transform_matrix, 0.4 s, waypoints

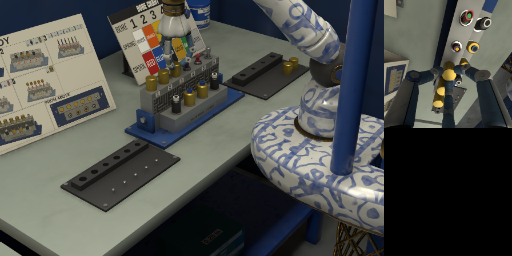R 525 40 172, 1 1 -100, -97 23 -1, 24, tips 0 -18 146, 20 10 146, -15 11 146. Base. Camera -532 1280 938, 54 -67 -52, -78 -62 -1
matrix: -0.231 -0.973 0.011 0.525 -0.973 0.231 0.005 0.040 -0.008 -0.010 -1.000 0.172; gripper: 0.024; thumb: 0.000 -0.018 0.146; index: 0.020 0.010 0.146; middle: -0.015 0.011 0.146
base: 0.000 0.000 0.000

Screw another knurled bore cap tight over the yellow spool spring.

matrix: 0.111 -0.994 0.010 0.523 -0.994 -0.111 0.005 0.041 -0.004 -0.011 -1.000 0.180; gripper: 0.027; thumb: 0.000 -0.020 0.146; index: 0.021 0.011 0.146; middle: -0.017 0.012 0.146
